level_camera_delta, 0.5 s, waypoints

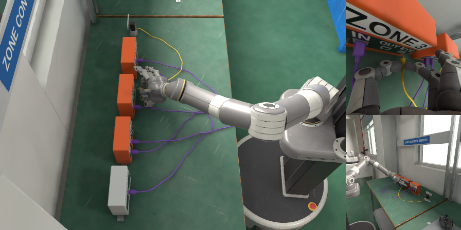R -127 1286 879, -61 64 47, 2 -59 81, 5, tips 0 -16 159, 30 90 178, 0 12 161, -30 90 178. Camera 2192, 0 87 50, 100 -1 0

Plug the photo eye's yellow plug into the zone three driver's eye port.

R486504496500498500495t500515491i500504499m500477485r500503499
